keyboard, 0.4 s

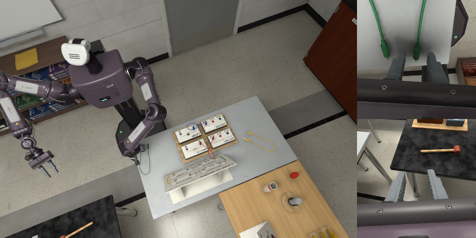R -810 1151 232, 47 58 -67, -82 0 -57, 36. L -390 1408 458, -3 91 41, -100 1 -9, 36. Base. Camera 1437, -7 90 43, 100 8 0

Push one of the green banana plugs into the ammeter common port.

L> f13 w3
